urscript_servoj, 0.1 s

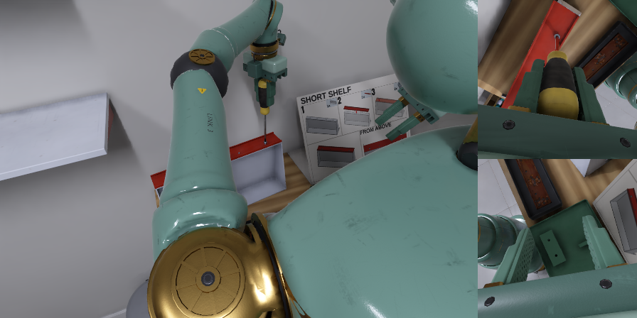R joints 83 80 -79 120 -82 70 -66, 394 -248 1141, 14 65 -75, 98 -20 1, 54. L joints 108 -3 -101 43 -108 113 -55, 567 14 1186, -1 -1 -100, -88 -47 1, 29. Torso joints 421. Base. Camera -80 229 1568, 74 -15 -66, -25 -97 -7
servoj([1.4456, 1.3986, -1.3822, 2.0906, -1.4307, 1.2201, -1.1553]) # right
rq_move(130) # right
servoj([1.8835, -0.0486, -1.7687, 0.7493, -1.8864, 1.9730, -0.9520]) # left
rq_move(188) # left
set_torso([0.421])
set_base([0.000, 0.000, 0.0000])

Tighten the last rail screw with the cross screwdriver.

servoj([1.4467, 1.3963, -1.3818, 2.0877, -1.4310, 1.2225, -1.1557]) # right
servoj([1.8855, -0.0505, -1.7913, 0.7513, -1.8625, 1.9589, -1.4564]) # left
rq_move(255) # left
set_base([0.000, 0.000, 0.0002])
